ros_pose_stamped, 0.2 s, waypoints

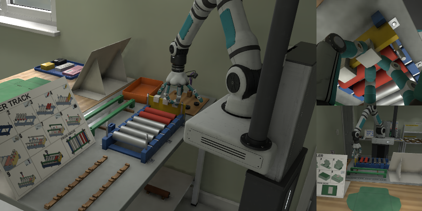R 459 -221 105, -8 4 -100, -14 99 6, 26, tips 0 -18 144, 111 -36 130, 9 19 147, -13 20 142, -110 -35 130. Base. Camera -289 1046 756, 51 -75 -42, -81 -58 7
pose: {position: {x: 0.4587, y: -0.2215, z: 0.1046}, orientation: {x: 0.072, y: -0.996, z: -0.025, w: 0.040}}
gripper: {position: 0.0261}
thumb: {thumb_x: 0.0000, thumb_y: -0.0178, thumb_z: 0.1444}
index: {index_x: 0.1113, index_y: -0.0358, index_z: 0.1298}
middle: {middle_x: 0.0094, middle_y: 0.0191, middle_z: 0.1466}
ring: {ring_x: -0.0126, ring_y: 0.0204, ring_z: 0.1420}
little: {little_x: -0.1099, little_y: -0.0355, little_z: 0.1304}
base: {forward: 0.0000, left: 0.0000, turn_left: 0.000}

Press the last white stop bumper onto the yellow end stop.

pose: {position: {x: 0.4590, y: -0.2215, z: 0.1066}, orientation: {x: 0.072, y: -0.996, z: -0.026, w: 0.040}}
gripper: {position: 0.0114}
thumb: {thumb_x: 0.0000, thumb_y: 0.0079, thumb_z: 0.1261}
index: {index_x: 0.1116, index_y: -0.0358, index_z: 0.1296}
middle: {middle_x: -0.0046, middle_y: -0.0105, middle_z: 0.1257}
ring: {ring_x: -0.0043, ring_y: 0.0060, ring_z: 0.1346}
little: {little_x: -0.1109, little_y: -0.0357, little_z: 0.1296}
base: {forward: 0.0001, left: 0.0000, turn_left: 0.000}
